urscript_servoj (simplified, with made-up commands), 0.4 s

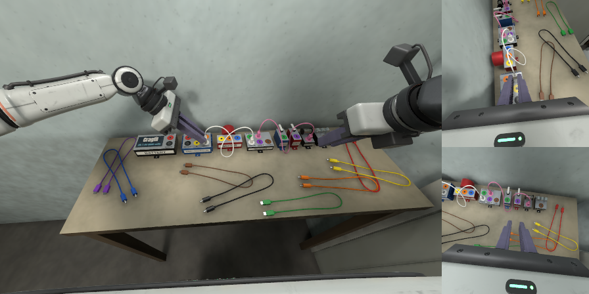R joints 102 78 -86 139 79 -84 61, 411 -289 1036, 47 0 -88, 0 -100 0, 21. L joints 86 38 -94 86 116 -56 -51, 527 47 944, 3 -61 -79, -100 -2 -2, 12. Torso joints 374. Base. Head -2 50. Camera 147 -3 1339, 65 -3 -76, -4 -100 0
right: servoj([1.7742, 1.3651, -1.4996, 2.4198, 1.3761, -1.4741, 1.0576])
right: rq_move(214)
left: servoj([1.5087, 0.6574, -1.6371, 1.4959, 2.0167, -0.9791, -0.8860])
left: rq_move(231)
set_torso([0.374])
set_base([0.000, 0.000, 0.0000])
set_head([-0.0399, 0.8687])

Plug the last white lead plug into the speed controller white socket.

right: servoj([1.7720, 1.3647, -1.5015, 2.4183, 1.3735, -1.4718, 1.0570])
left: servoj([1.5113, 0.6514, -1.6631, 1.4871, 2.0302, -0.9600, -0.9004])
left: rq_move(255)
set_base([0.000, 0.000, -0.0003])
